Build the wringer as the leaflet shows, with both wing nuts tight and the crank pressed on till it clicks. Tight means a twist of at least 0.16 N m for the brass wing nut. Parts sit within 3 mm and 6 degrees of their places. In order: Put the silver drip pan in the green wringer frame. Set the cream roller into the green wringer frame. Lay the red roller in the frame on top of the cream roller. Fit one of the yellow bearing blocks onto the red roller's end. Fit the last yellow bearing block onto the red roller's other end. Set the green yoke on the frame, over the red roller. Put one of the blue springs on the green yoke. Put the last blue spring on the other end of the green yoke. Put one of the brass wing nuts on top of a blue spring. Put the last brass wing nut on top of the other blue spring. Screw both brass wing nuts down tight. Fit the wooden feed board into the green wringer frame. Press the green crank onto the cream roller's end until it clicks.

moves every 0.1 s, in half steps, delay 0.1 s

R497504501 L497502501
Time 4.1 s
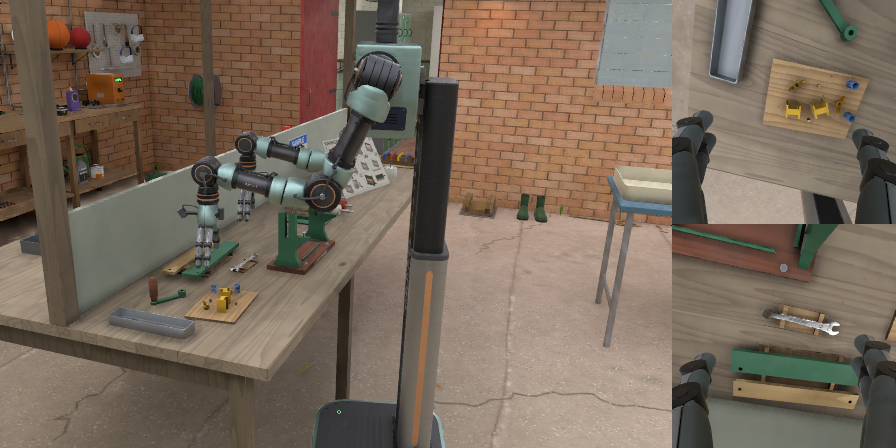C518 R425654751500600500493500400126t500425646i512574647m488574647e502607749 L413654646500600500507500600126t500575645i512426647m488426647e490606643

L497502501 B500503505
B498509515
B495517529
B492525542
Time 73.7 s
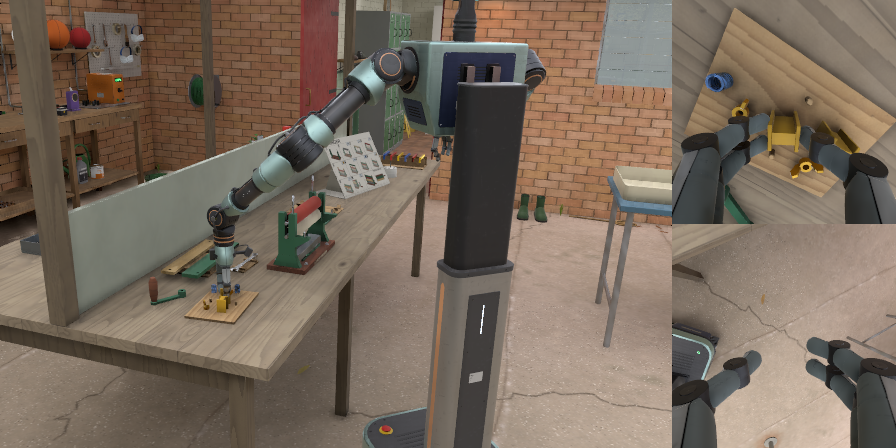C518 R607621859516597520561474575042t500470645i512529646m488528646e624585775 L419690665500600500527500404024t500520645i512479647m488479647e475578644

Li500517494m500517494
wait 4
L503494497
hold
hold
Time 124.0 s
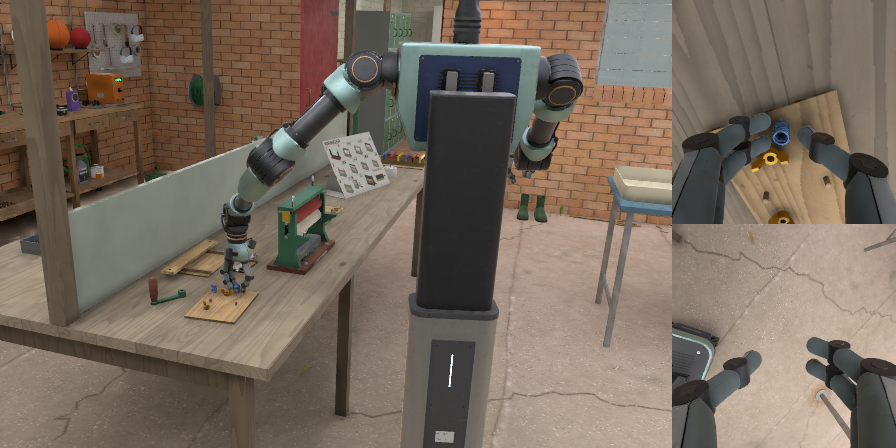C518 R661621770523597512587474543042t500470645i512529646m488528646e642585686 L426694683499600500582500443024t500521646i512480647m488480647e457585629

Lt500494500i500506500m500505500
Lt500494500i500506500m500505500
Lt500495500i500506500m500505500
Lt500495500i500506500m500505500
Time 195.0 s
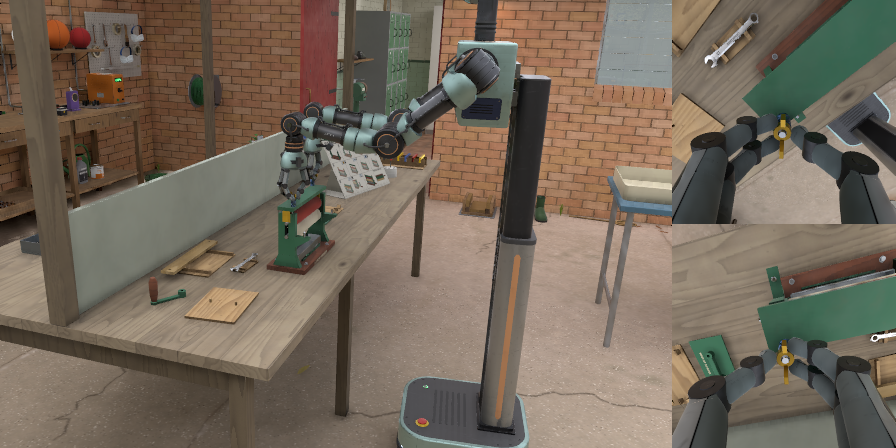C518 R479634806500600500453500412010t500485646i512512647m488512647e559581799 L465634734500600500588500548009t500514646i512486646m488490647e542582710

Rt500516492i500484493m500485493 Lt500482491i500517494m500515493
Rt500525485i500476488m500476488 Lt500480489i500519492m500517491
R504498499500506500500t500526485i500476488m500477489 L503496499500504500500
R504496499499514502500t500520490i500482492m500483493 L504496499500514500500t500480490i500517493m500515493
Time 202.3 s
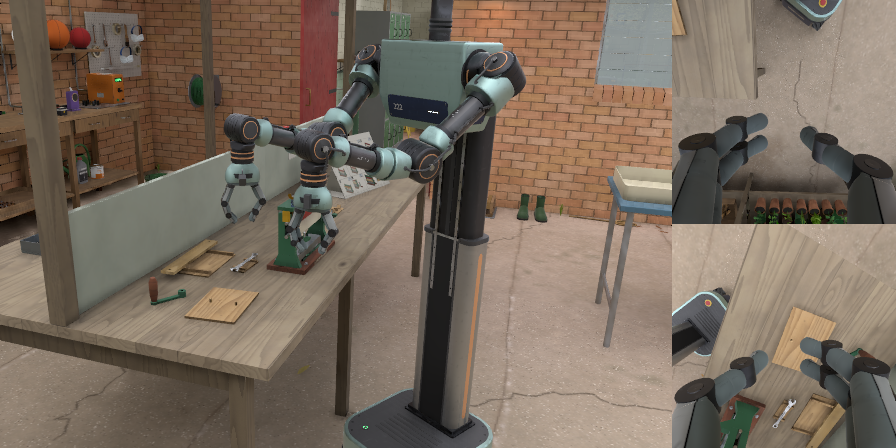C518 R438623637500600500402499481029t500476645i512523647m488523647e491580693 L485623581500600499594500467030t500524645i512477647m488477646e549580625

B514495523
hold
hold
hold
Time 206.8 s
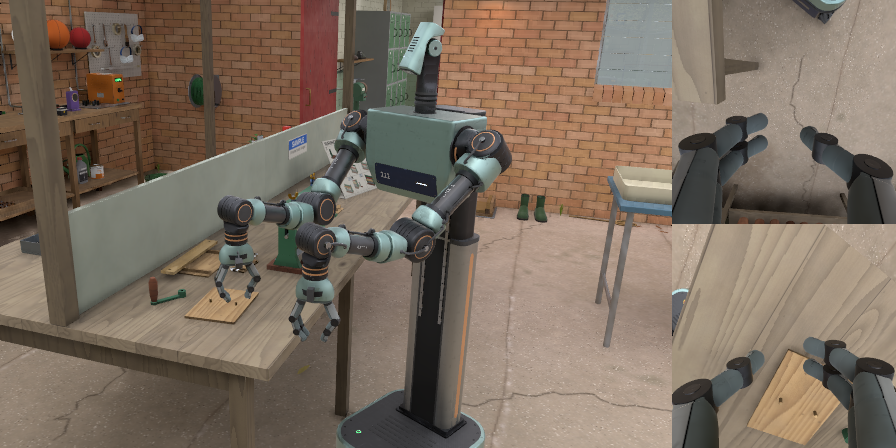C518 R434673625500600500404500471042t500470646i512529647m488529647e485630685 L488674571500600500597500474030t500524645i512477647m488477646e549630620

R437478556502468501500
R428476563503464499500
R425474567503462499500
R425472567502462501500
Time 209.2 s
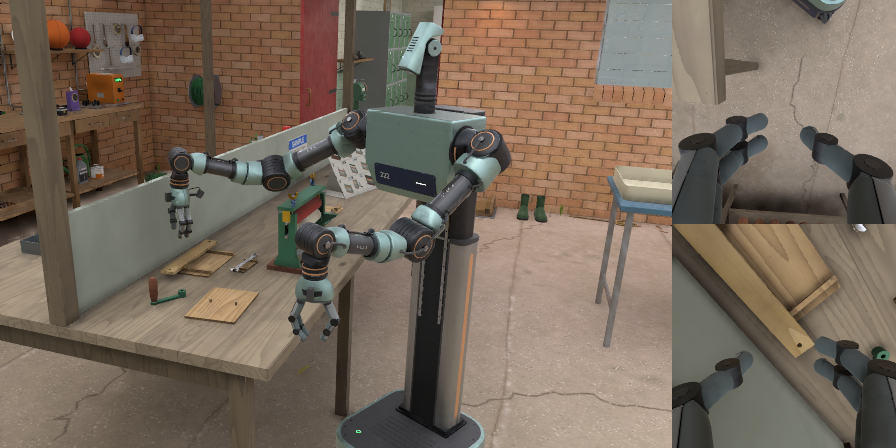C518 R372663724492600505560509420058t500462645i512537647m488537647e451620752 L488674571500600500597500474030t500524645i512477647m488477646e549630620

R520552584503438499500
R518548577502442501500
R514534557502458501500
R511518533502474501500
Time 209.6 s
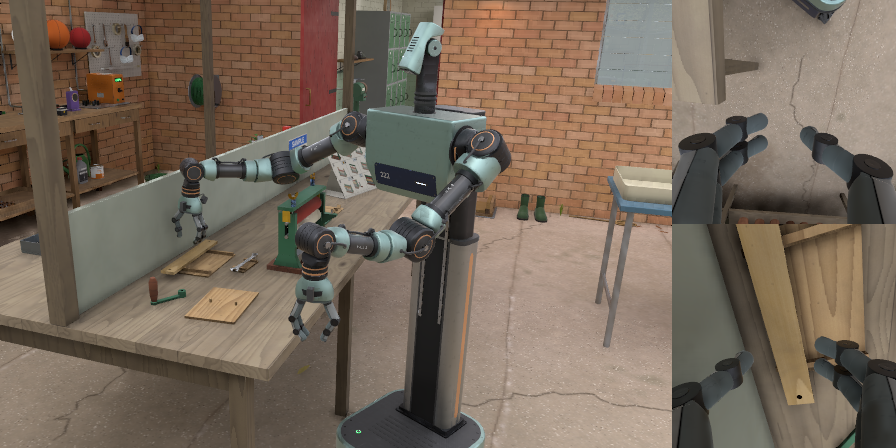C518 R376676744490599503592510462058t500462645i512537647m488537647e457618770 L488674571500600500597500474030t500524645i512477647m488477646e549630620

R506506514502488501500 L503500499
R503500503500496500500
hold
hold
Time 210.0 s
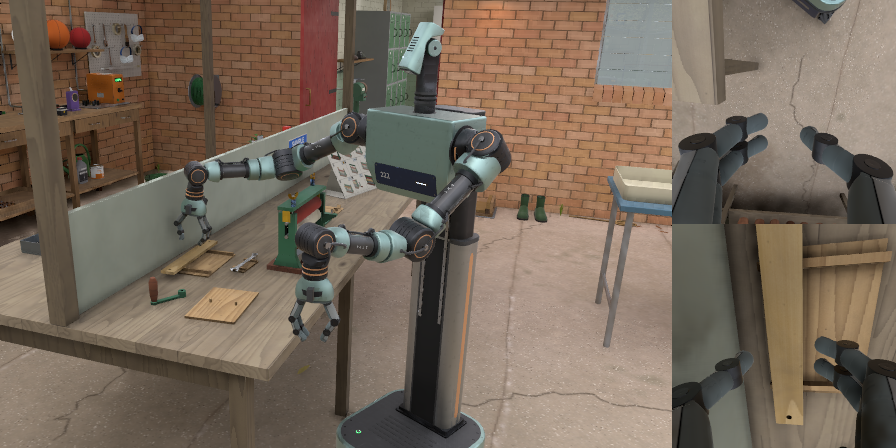C518 R376679749490599503596511474058t500462645i512537647m488537647e458617774 L488674571500600500597500474030t500524645i512477647m488477646e549630620

hold
hold
R504496499
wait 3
R502522501
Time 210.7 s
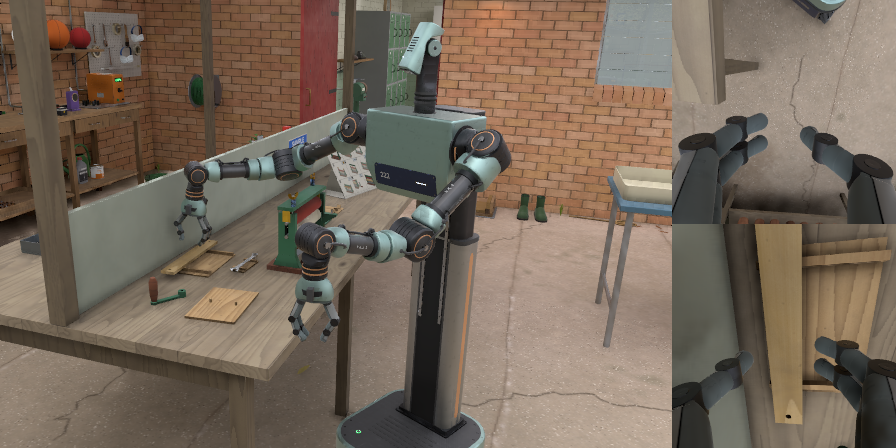C518 R377679749490599502596511474058t500462645i512537647m488537647e458617774 L488674571500600500597500474030t500524645i512477647m488477646e549630620

R499548502
R498550499500502500500
R500538500
R500526500502500501500
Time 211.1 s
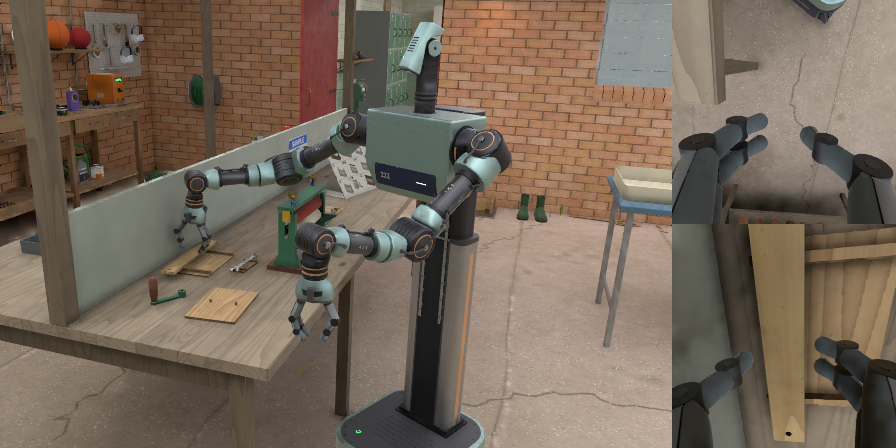C518 R376687749490599502596510473058t500462645i512537647m488537647e458621770 L488674571500600500597500474030t500524645i512477647m488477646e549630620

R501522503
R502514501
R502508501
hold
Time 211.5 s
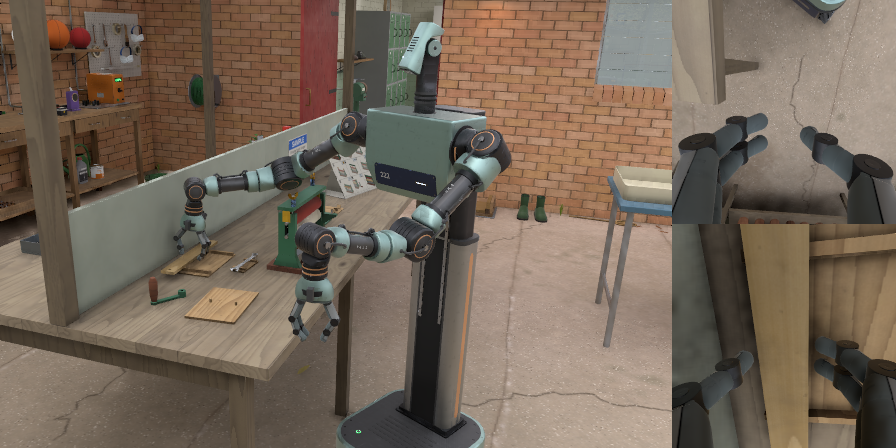C518 R375693749490599503596510473058t500462645i512537647m488537647e458623766 L488674571500600500597500474030t500524645i512477647m488477646e549630620

hold
hold
Rt500508500i500492500m500492500
Rt500502500i500498500m500498500
Rt500508499i500494499m500494499
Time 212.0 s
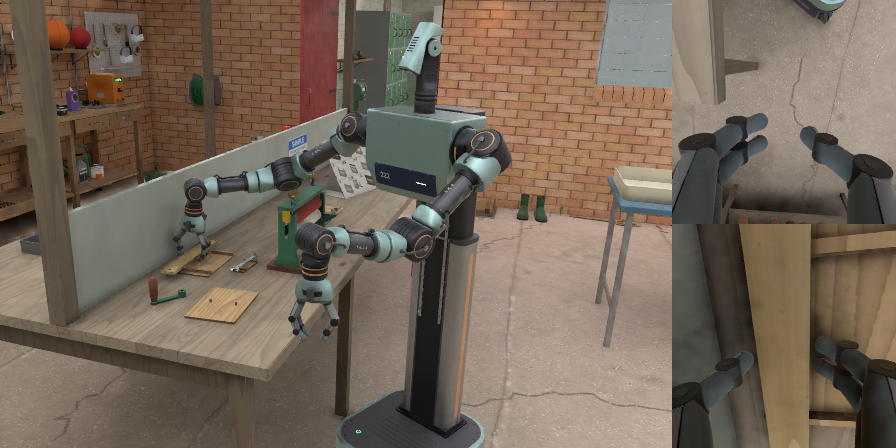C518 R375694749490599503596510473055t500463645i512536647m488535647e458624766 L488674571500600500597500474030t500524645i512477647m488477646e549630620

Rt500505500i500495500m500495500
hold
Rt500501500i500499500m500499500
Rt500508498i500495499m500494499
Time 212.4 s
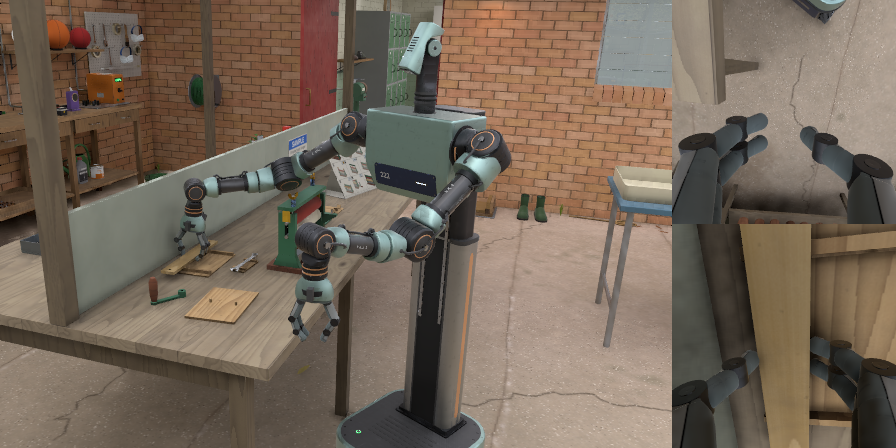C518 R375694749490599503596510473046t500468646i512531647m488531647e458624766 L488674571500600500597500474030t500524645i512477647m488477646e549630620

Rt500515496i500490497m500490497
Rt500518495i500487497m500487497
hold
Rt500518495i500486497m500486497
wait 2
R504484501
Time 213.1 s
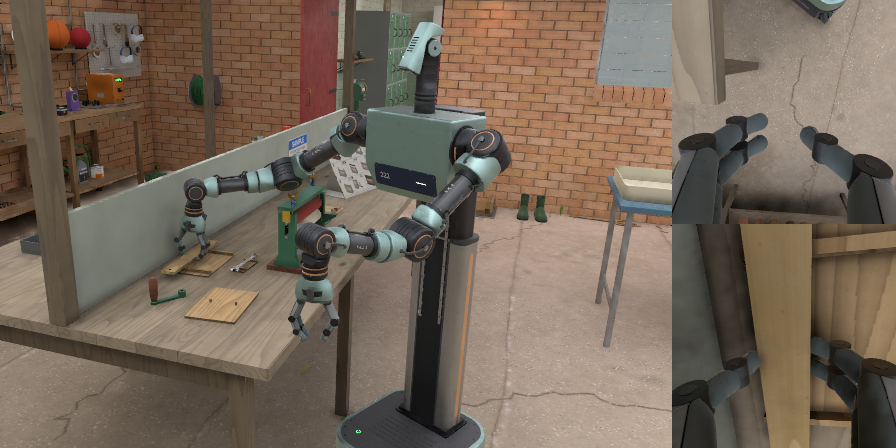C518 R375694749490599503596510473043t500470645i512530646m488530646e458624766 L488674571500600500597500474030t500524645i512477647m488477646e549630620

R503466499
R502444492498502499500
R502430482495504496500
R499426456488508490500
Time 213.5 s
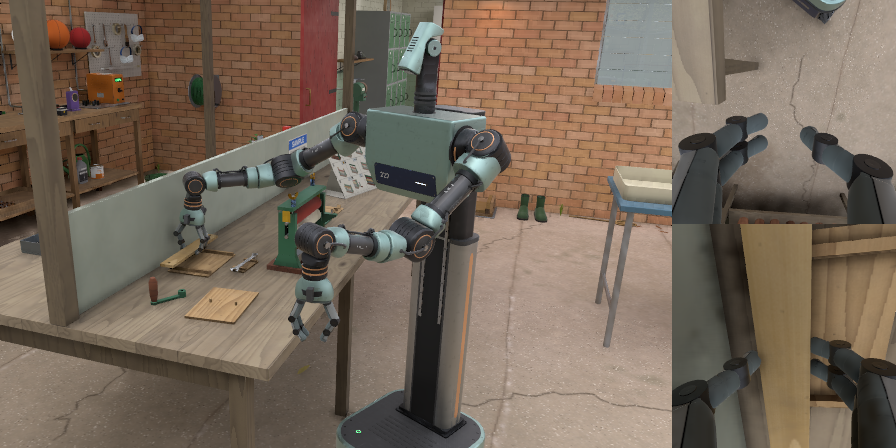C518 R375686748491600502596509472043t500470645i512530646m488530646e458622768 L488674571500600500597500474030t500524645i512477647m488477646e549630620

R499432430484512485500
R502440413483512482500
R506448406485510481500
R515458404491506482500
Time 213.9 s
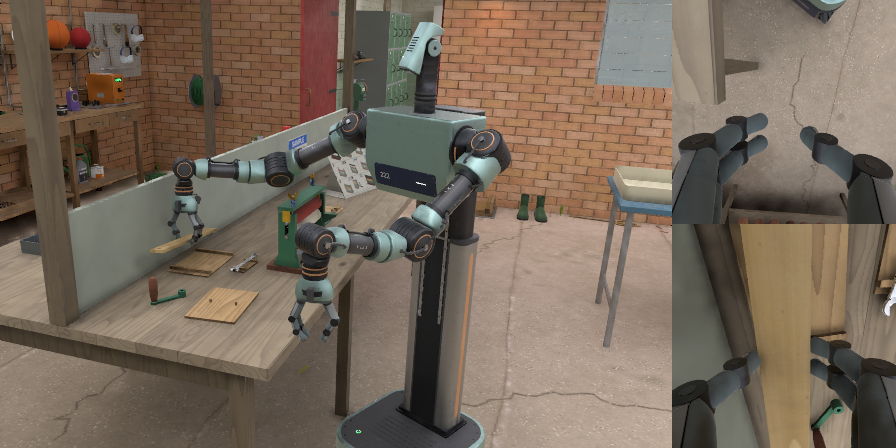C518 R375673734501600492594497465043t500470645i512530646m488530646e452618759 L488674571500600500597500474030t500524645i512477647m488477646e549630620

R523464400494502486500
R526468397497500489500
R530472396500500494500
R534480397502500501500
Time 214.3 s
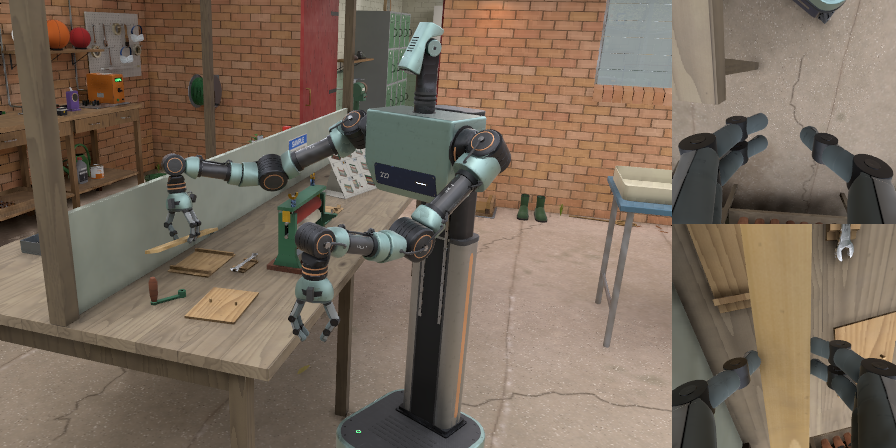C518 R379665709513598487591483463043t500470645i512530646m488530646e448617743 L488674571500600500597500474030t500524645i512477647m488477646e549630620

R539484395503498505500
R542488398504498508500
R547492397507498511500
R550498400508496513500
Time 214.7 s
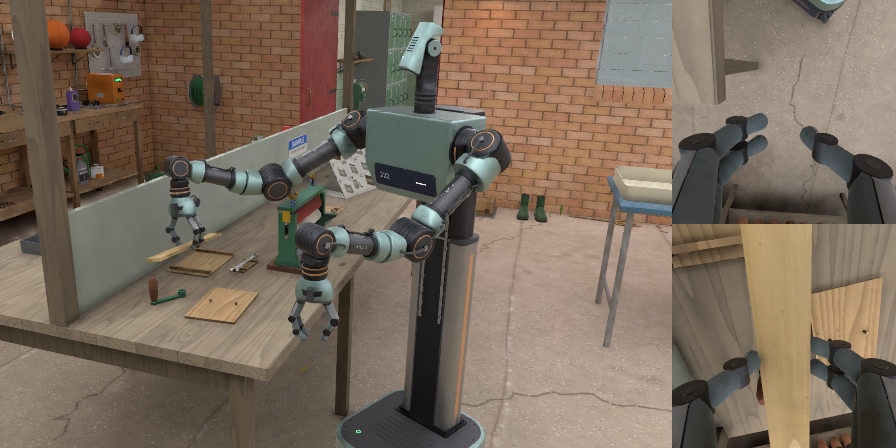C518 R387662687509599491592488464043t500470645i512530646m488530646e451622730 L488674571500600500597500474030t500524645i512477647m488477646e549630620

R551502403510496516500
R557506405512498516500
R561510406512498516500
R565514413511500518500
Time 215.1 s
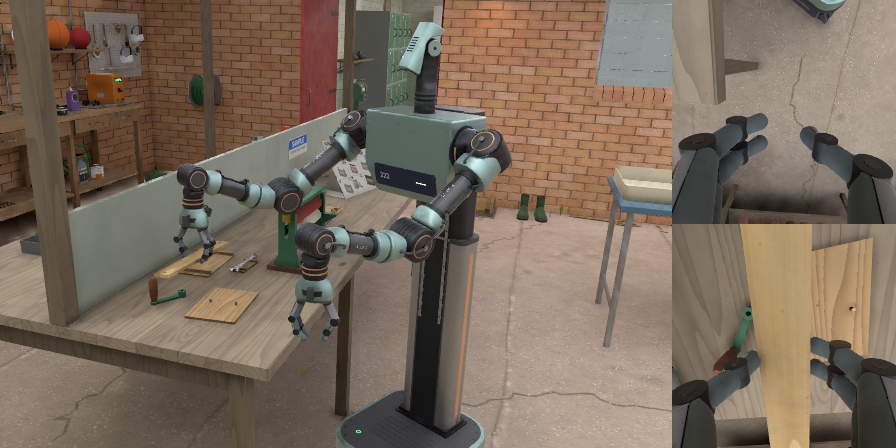C518 R397664667499600498594501465043t500470645i512530646m488530646e460629714 L488674571500600500597500474030t500524645i512477647m488477646e549630620

R571520420508502521500
R580526437499506529500
R580526466489510534500
R560512515481508534500
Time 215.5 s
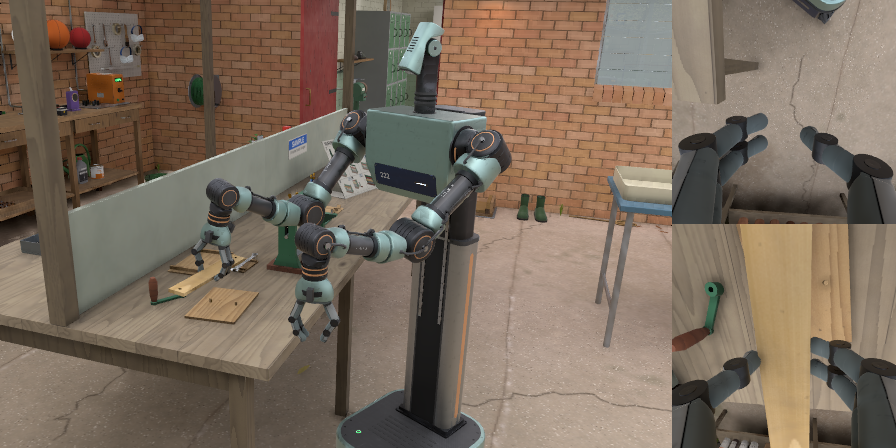C518 R414669649478598502590521463043t500470645i512530646m488530646e477638701 L488674571500600500597500474030t500524645i512477647m488477646e549630620

R538494554478504531500
R528480572476498530500
R531462577476488530500
R534448573478480529500
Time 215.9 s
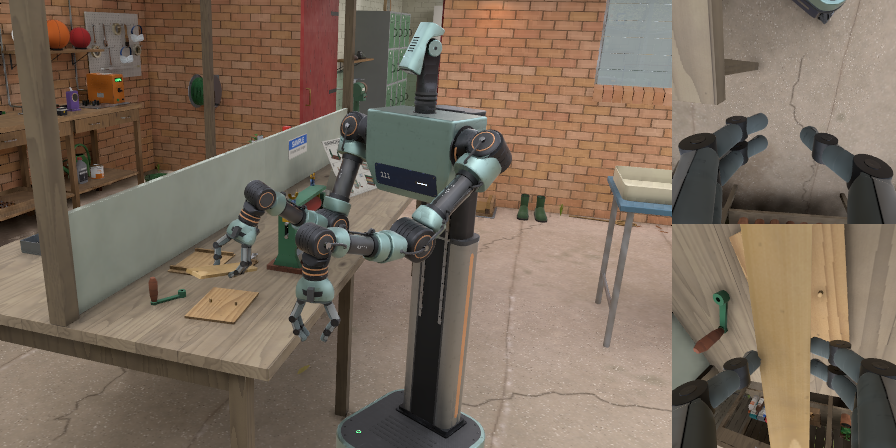C518 R422667660456588486583535457043t500470645i512530646m488530646e496653714 L488674571500600500597500474030t500524645i512477647m488477646e549630620

R529450555485480522500
R521464534489486515500
R510482514496492507500
hold
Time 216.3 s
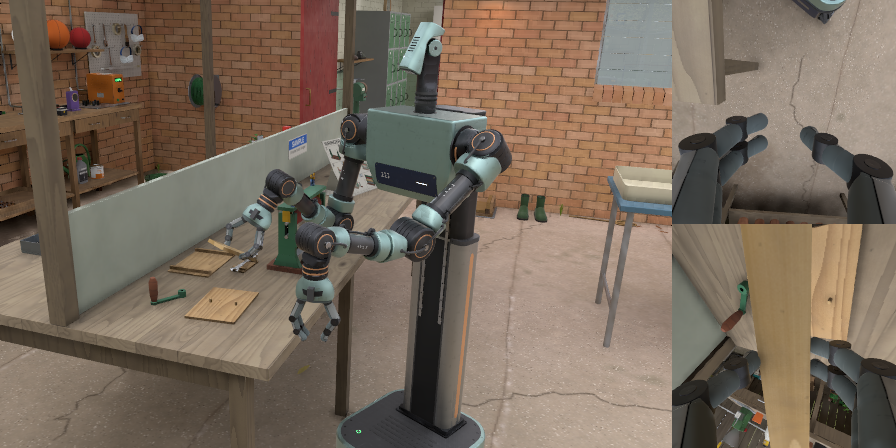C518 R427658670446579470582543463043t500470645i512530646m488530646e501657737 L488674571500600500597500474030t500524645i512477647m488477646e549630620

hold
hold
hold
hold
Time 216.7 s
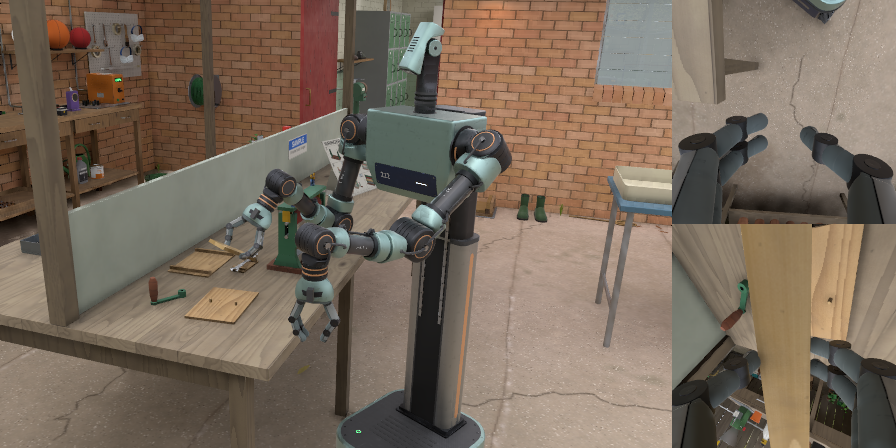C518 R427658670446579470583543464043t500470645i512530646m488530646e500657738 L488674571500600500597500474030t500524645i512477647m488477646e549630620

hold
hold
B499501500
B495507497
B489517493
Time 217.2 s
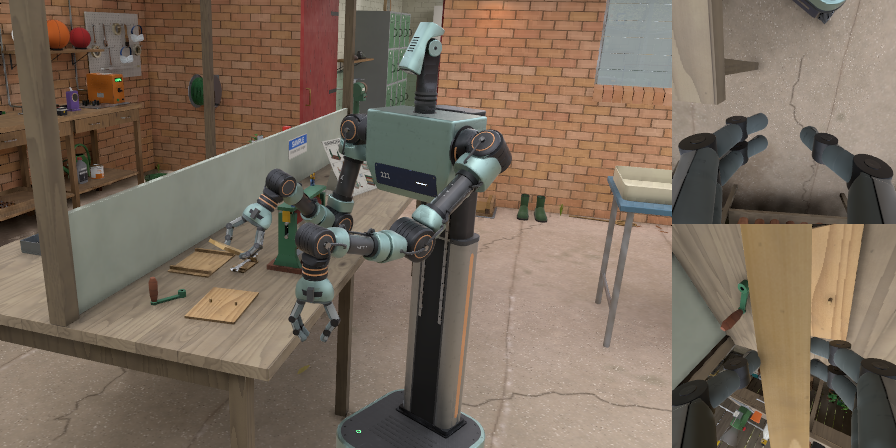C518 R427658670446579470583543464043t500470645i512530646m488530646e501657738 L488674571500600500597500474030t500524645i512477647m488477646e549630620

B482528490
R513490500 B475537487
R511492499 B470544484
B467549482
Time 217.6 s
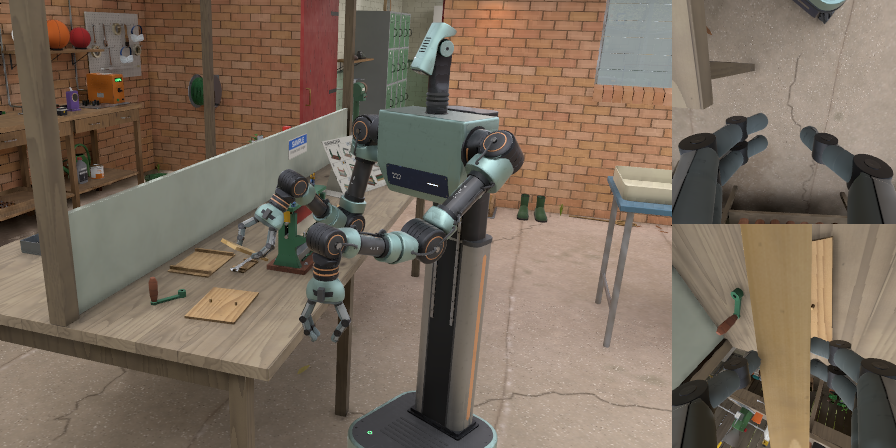C518 R439658672445579472582543461043t500470645i512530646m488530646e515657737 L496674571501600500596499471030t500524645i512477647m488477646e559631618

B466551481
B466552480
B468550481
B470546483
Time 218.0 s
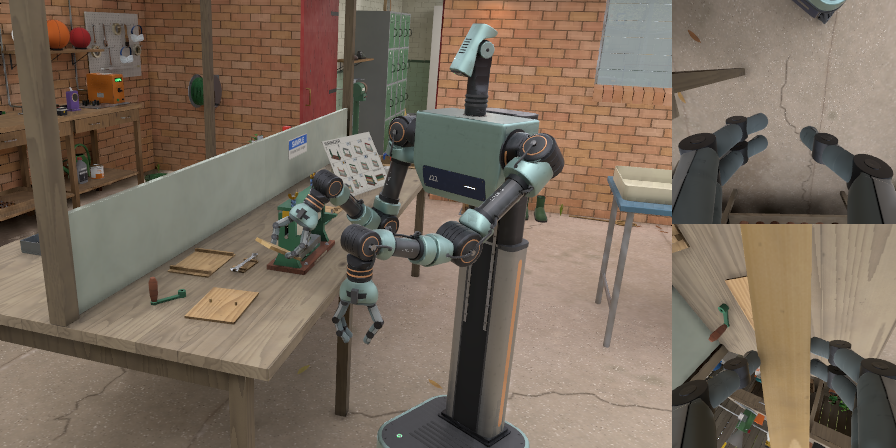C518 R461658674444579475580543457043t500470645i512530646m488530646e542657735 L513674570500600500594500467030t500524645i512477647m488477646e580630613

B473539485
B479531488
B486521492
B493510496
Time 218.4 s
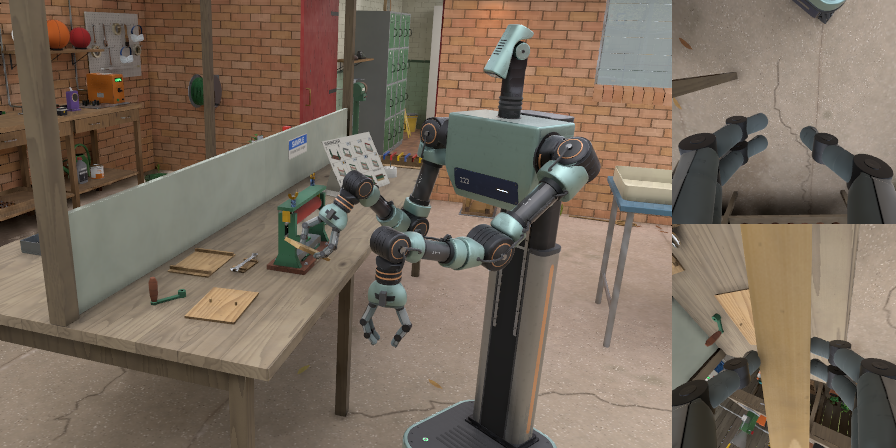C518 R482658674442579478577543453043t500470645i512530646m488530646e564657732 L529674568500600500592500462030t500524645i512477647m488477646e597630608

B495502493
B488498480
B477498462
B468498449
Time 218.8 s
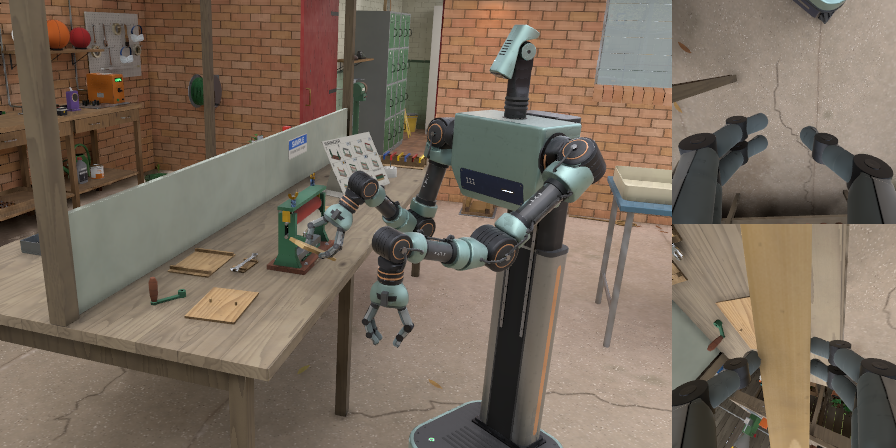C518 R486659679442579480576543451043t500470645i512530646m488530646e570657735 L529675571501600500591500459030t500524645i512477647m488477646e598630610

B463498443
B465498447
B472499455
B484499472
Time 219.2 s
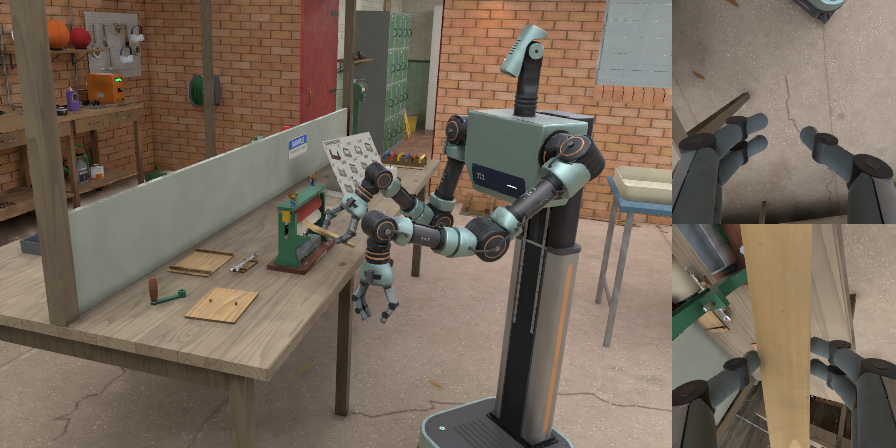C518 R497658709439579488568543440043t500470645i512530646m488530646e590657754 L525673596500600500584500446030t500524645i512477647m488477646e598630626

B497498488
B508490489
B516479481
B517474477
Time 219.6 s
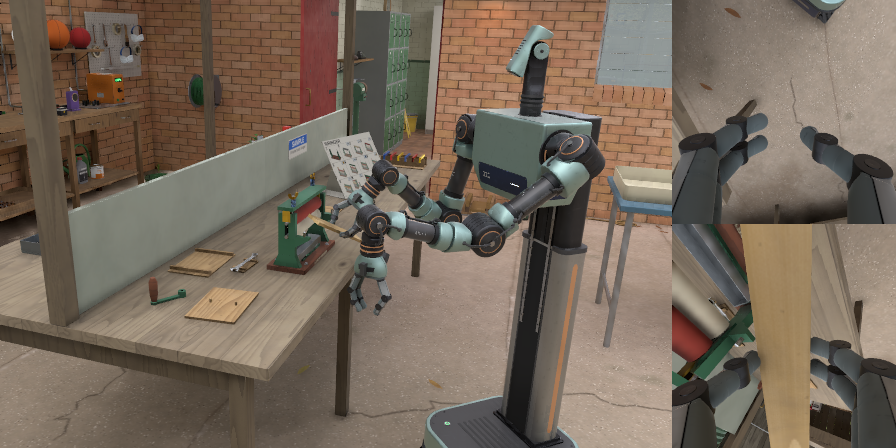C518 R502658724438579493562543435043t500470645i512530646m488530646e595657760 L521674609500600500580500439030t500524645i512477647m488477646e595630632

B512480483
hold
hold
hold
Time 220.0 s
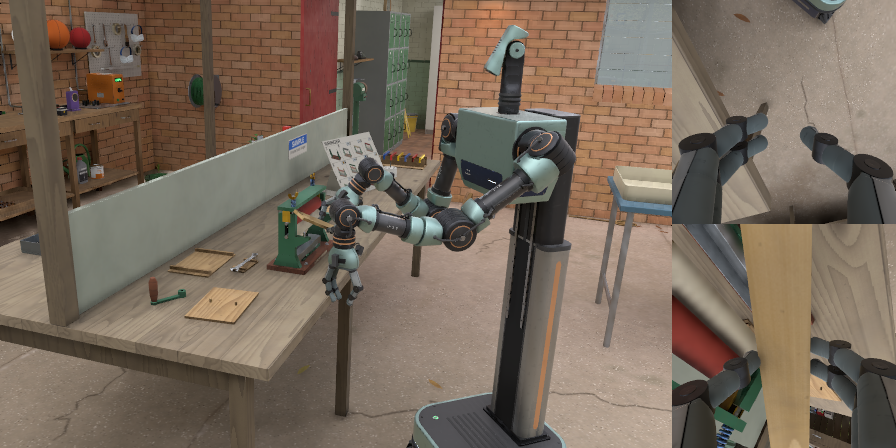C518 R493660740439579495560542432043t500470645i512530646m488530646e590657769 L505674625501600499576498435030t500524645i512477647m488477646e583630641

hold
hold
hold
hold
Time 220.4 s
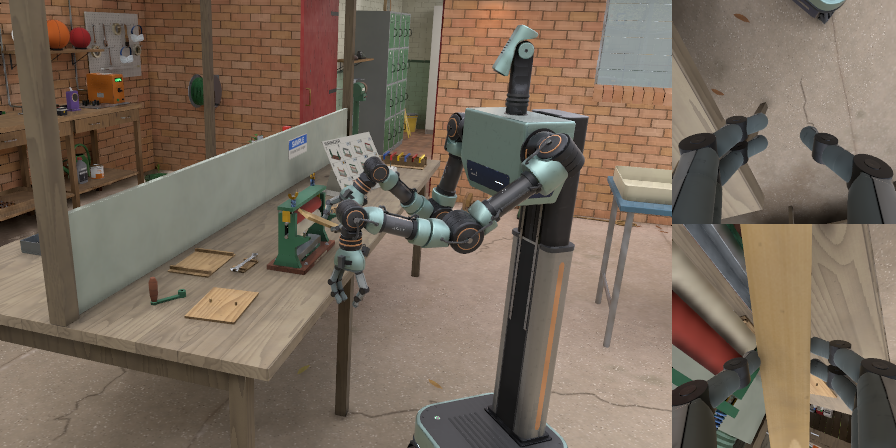C518 R496658737438579496559543432043t500470645i512530646m488530646e591657768 L509674621500600500577500436030t500524645i512477647m488477646e584630640

hold
hold
hold
R514496523514492496500
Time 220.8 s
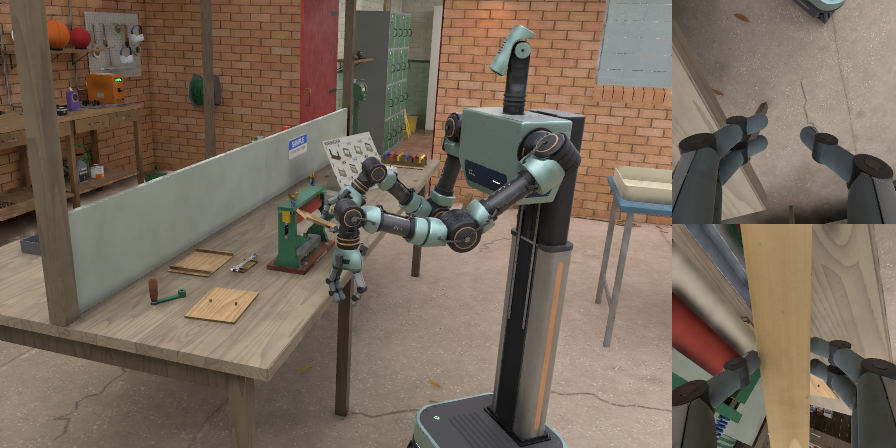C518 R495658738439579496559543432043t500470645i512530646m488530646e590657768 L508674622500600500577500436030t500524645i512477647m488477646e584630641

R526494550528482490500
R536492572540476487500
R539492583547472483500
R523500574545474485500
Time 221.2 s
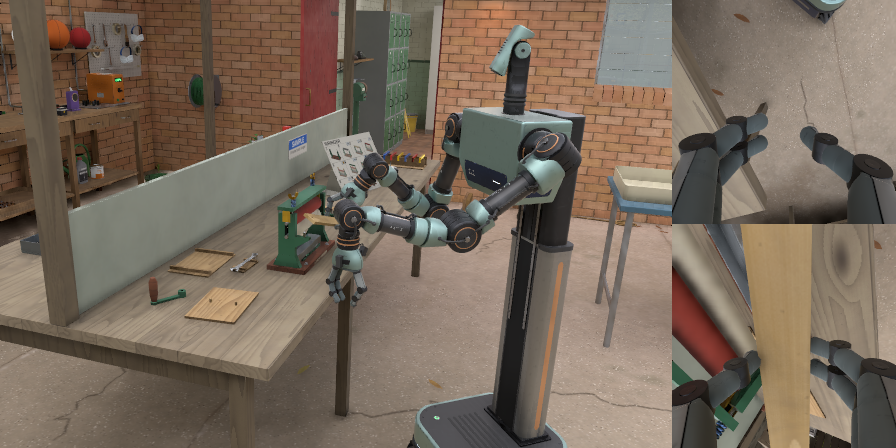C518 R500658747443582504569550448043t500470645i512530646m488530646e589655779 L508674622500600500577500436030t500524645i512477647m488477646e584630641

R500508554533480487500
R486512531519488493500
R481510515507496498500
R488506505
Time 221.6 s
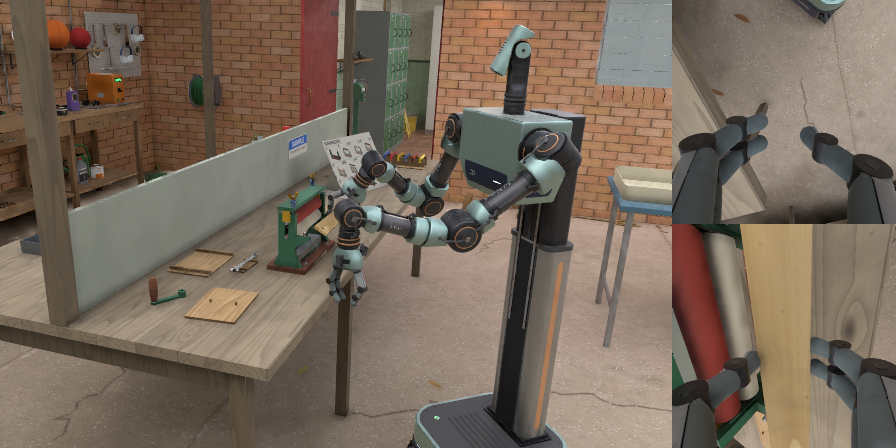C518 R501659760449584517580554473043t500470645i512530646m488530646e586650790 L508674622500600500577500436030t500524645i512477647m488477646e584630641

hold
hold
hold
R500498500
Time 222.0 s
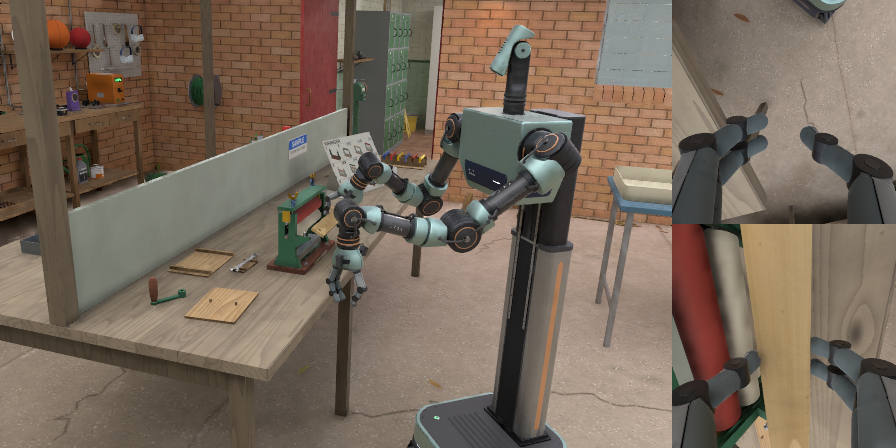C518 R499660761449584517580554474043t500470645i512530646m488530646e585650791 L508674622500600500577500436030t500524645i512477647m488477646e584630641

R493498502
R486496506
R481498509
R476498509499502502500
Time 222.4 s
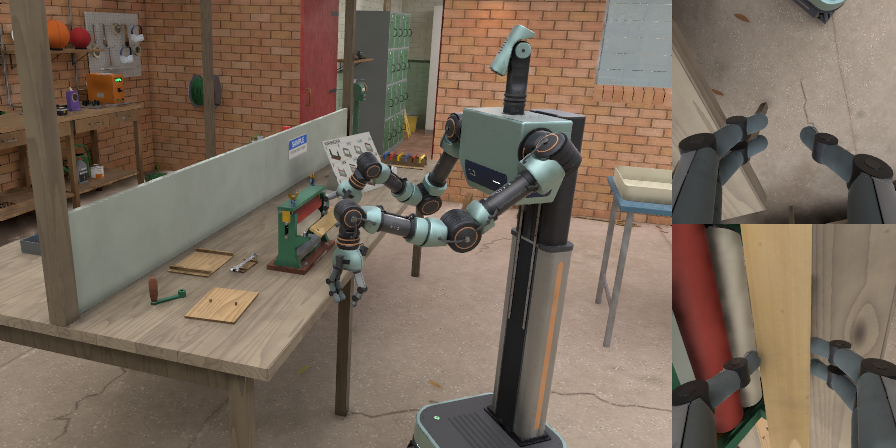C518 R497660761449585517580553473043t500470645i512530646m488530646e584649791 L508674622500600500577500436030t500524645i512477647m488477646e584630641

R472498510
R474498509
R479498508
R486498506
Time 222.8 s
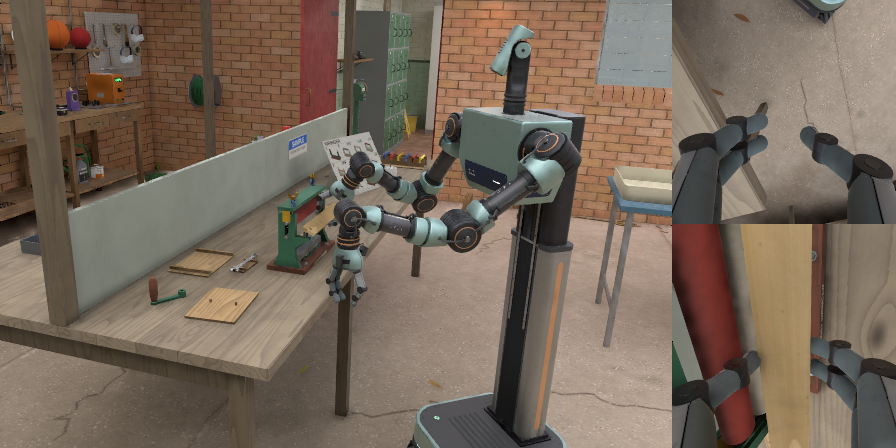C518 R491661763449584518580554472043t500470645i512530646m488530646e580648792 L508674622500600500577500436030t500524645i512477647m488477646e584630641

R491500503
R497502501
R500504500
R500504500
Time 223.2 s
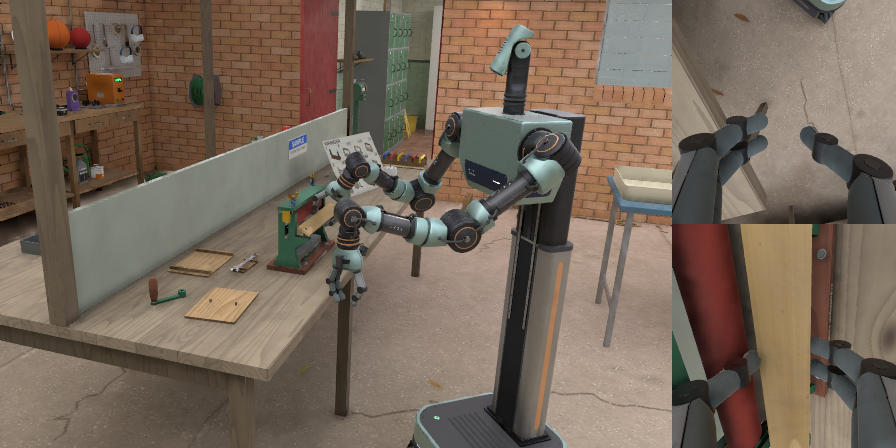C518 R488661765449584518580554473043t500470645i512530646m488530646e579647792 L508674622500600500577500436030t500524645i512477647m488477646e584630641

R500502500501500498500
R498500499499500496500
R497500501497500495500
R499498502498500493500
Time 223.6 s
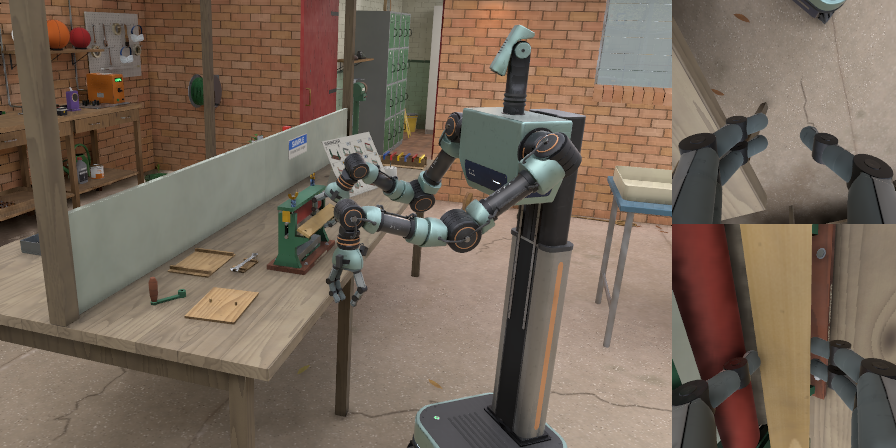C518 R487663765451585517581552472043t500470645i512530646m488530646e578647792 L508674622500600500577500436030t500524645i512477647m488477646e584630641

R502498501498500493500
R502500501498500493500
R502500501497500495500
hold
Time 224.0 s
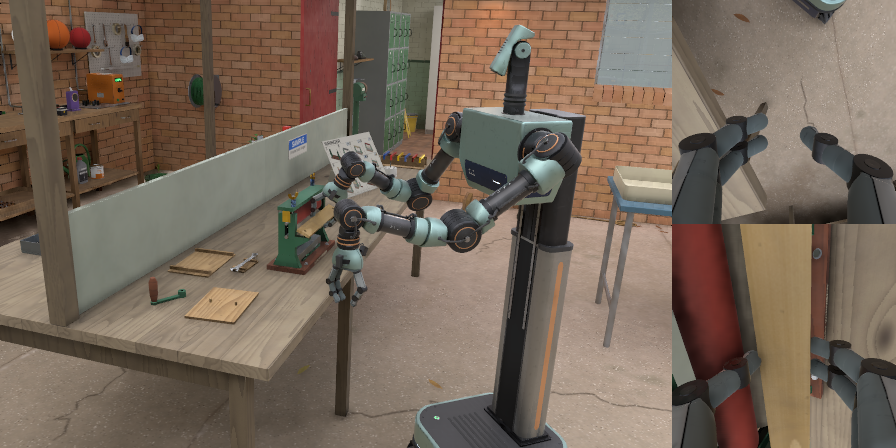C518 R487663765455588516583548472043t500470645i512530646m488530646e576646792 L508674622500600500577500436030t500524645i512477647m488477646e584630641

hold
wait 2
R503500499t500515496i500488497m500487497
R503502499499500496500t500512497i500490498m500490498
R503504499t500510498i500492499m500491498
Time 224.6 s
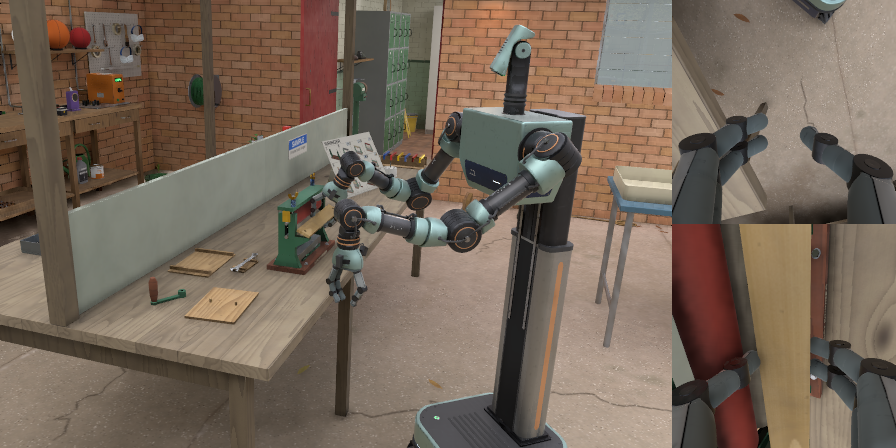C518 R487663765456588515584547472043t500470645i512530646m488530646e576646792 L508674622500600500577500436030t500524645i512477647m488477646e584630641

R502508501497500495500t500509498i500494499m500493498
R502510501498500493500t500509498i500495499m500494499
R500514500t500509498i500496499m500496499
R500516500t500509499i500498500m500497500
